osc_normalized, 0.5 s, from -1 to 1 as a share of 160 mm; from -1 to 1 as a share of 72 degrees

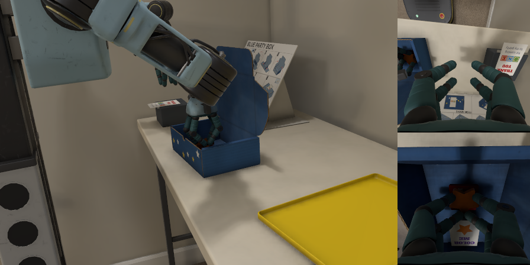R 378 103 36, 0 0 -100, 100 1 0, 27, tips 19 -21 131, 19 22 131, -19 9 127, -19 -8 127. L 353 335 186, 0 0 -100, 1 100 0, 25, tips 19 21 131, 19 -21 131, -19 -21 131, -19 21 131. Base. Camera 15 -870 389, 32 90 -30, 93 -36 -9

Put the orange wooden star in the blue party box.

[0.000, -0.002, -0.004, 0.000, 0.000, 0.000, 0.52, 0.000, -0.064, 0.018, 0.000, 0.094, 0.025, 0.000, 0.012, 0.005, 0.000, -0.010, 0.003, 0.082, -0.073, 0.064, -0.007, -0.016, -0.092, 0.54, 0.000, 0.000, 0.000, 0.000, 0.000, 0.000, 0.000, 0.000, 0.000, 0.000, 0.000, 0.000, 0.000, 0.000, 0.000]
